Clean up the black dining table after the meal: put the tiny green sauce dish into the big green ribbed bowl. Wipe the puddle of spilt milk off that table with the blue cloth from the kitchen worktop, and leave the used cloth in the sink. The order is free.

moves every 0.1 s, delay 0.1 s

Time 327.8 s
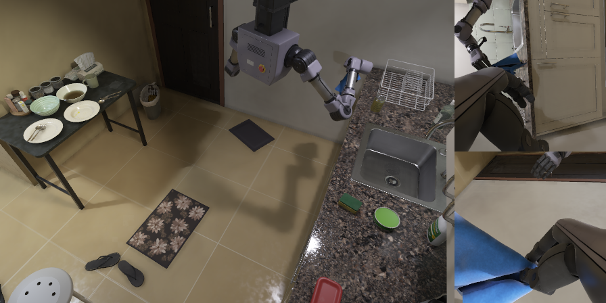C547 R704749659555559560431492572000t517540624i521555627m505551627r489547621l472548610e654753558 L610767737567566535453500588060t515491624i524416625m505416625r486415622l464415610e508773705

B484447446
B486450450
Ri498473488 B486453453
B487456455
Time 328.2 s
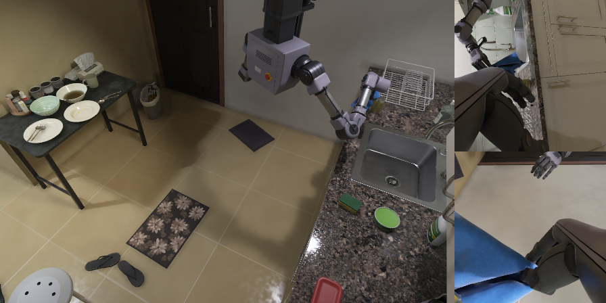C547 R719749608564559549444492583000t517540624i521555627m505550627r489547621l472548610e651753512 L640767701572566523470500595060t515491624i524416625m505416625r486415622l464415610e537773685

B488459458
B489463462
B491467466
B491469469
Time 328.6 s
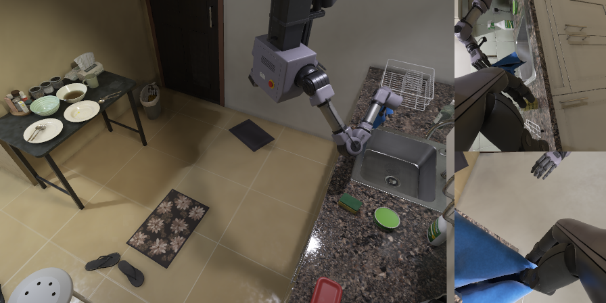C547 R723750573570559541455492589000t517539624i521555627m505550627r489547621l472548610e644753486 L656767675574566514481500598060t515491624i524416625m505416625r486415622l464415610e552773672

B492472472
B494476476
B495480480
B496483483
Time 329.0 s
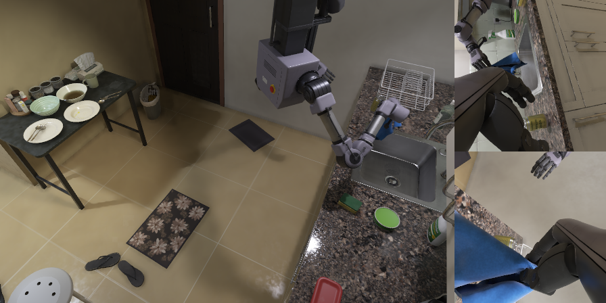C547 R724750553572559536461492592000t516539624i521555627m505550627r489547621l472548610e640753473 L664767659575566509488500599060t515491624i524416625m505416625r486415622l464415610e559773663

B496487487
B497491491
B499495495
hold
